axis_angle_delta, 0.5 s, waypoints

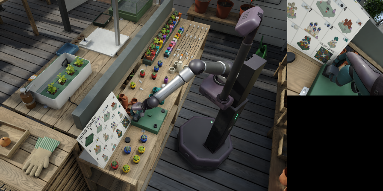R 289 653 93, 0 1 -100, 92 40 1, 25, tips 15 25 125, 24 65 126, 6 65 125, -10 43 56, -22 42 51. Base. Camera -479 1282 1461, 49 -44 -75, -65 -76 3

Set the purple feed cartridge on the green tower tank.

position: 0.7 -2.1 3.6; rotation: -0.03 0.01 1.00 3.3; gripper: 5.4; thumb: 0.0 -1.3 0.0; index: -0.1 1.7 0.0; middle: 0.0 1.5 0.0; ring: 0.0 -0.3 0.5; little: 0.0 -0.2 0.5
